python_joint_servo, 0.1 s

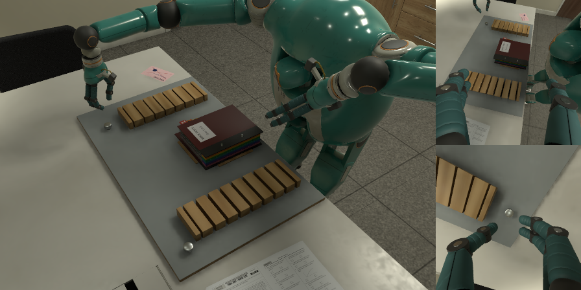R joints 73 67 -43 61 79 -96 -16, 566 -468 138, -3 1 -100, 92 39 -2, 36, tips 0 -27 145, 12 26 147, -12 26 146. L joints 102 105 -67 135 -38 54 -132, 329 144 352, 3 -71 -70, -100 -6 2, 126, tips 0 75 145, 12 -74 147, -12 -74 147. Torso joints 446. Base. Camera 983 644 947, -47 -57 -67, -77 64 0
right.servo_j([1.269, 1.171, -0.752, 1.056, 1.377, -1.668, -0.280])
right.gripper.move(0.036)
right.move_thumb(0.000, -0.027, 0.145)
right.move_index(0.012, 0.026, 0.147)
right.move_middle(-0.012, 0.026, 0.146)
left.servo_j([1.783, 1.834, -1.169, 2.350, -0.658, 0.936, -2.299])
left.gripper.move(0.126)
left.move_thumb(0.000, 0.075, 0.145)
left.move_index(0.012, -0.074, 0.147)
left.move_middle(-0.012, -0.074, 0.147)
torso.move(0.446)
base.move(0.000, 0.000, 0.000)

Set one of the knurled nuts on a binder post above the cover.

right.servo_j([1.254, 1.214, -0.592, 1.158, 1.325, -1.734, -0.247])
right.move_index(0.012, 0.025, 0.147)
left.servo_j([1.652, 1.894, -0.893, 2.380, -0.623, 0.958, -2.267])
torso.move(0.421)
